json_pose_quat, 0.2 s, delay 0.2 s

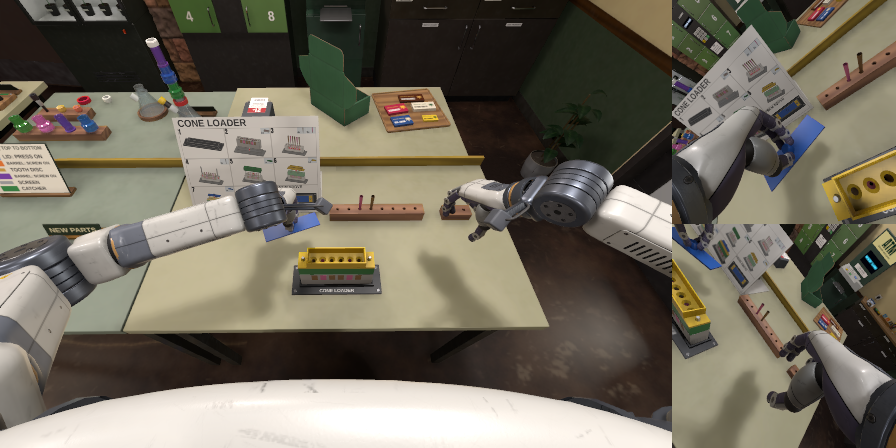R 469 -267 215, 0 0 -100, 90 43 0, 59, tips 15 10 124, 24 84 126, 6 84 126, -10 40 66, -22 39 59. L 515 111 149, 0 0 -100, -100 -3 0, 8, tips 15 -35 124, 24 -57 125, 6 -59 125, -10 -41 57, -22 -41 52. Base. Head 0 55. Camera 122 0 707, 57 0 -82, 0 -100 0
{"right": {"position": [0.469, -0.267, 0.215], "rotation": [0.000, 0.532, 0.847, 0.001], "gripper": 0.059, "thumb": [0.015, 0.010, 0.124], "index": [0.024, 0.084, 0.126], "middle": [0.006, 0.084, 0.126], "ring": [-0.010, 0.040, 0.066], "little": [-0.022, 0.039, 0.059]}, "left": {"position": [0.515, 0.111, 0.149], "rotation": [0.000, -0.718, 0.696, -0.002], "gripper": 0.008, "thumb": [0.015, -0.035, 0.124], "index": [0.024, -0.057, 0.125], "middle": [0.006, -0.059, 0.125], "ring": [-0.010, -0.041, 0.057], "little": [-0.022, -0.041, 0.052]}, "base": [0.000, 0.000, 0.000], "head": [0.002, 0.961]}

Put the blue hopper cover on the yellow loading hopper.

{"right": {"position": [0.469, -0.268, 0.215], "ring": [-0.010, 0.041, 0.065], "little": [-0.021, 0.039, 0.058]}, "left": {"position": [0.461, 0.034, 0.176], "rotation": [-0.002, -0.632, 0.775, 0.001], "gripper": 0.000, "thumb": [0.016, -0.047, 0.120], "index": [0.023, -0.052, 0.123], "middle": [0.006, -0.053, 0.122], "ring": [-0.010, -0.042, 0.056], "little": [-0.022, -0.042, 0.051]}, "head": [0.001, 0.960]}
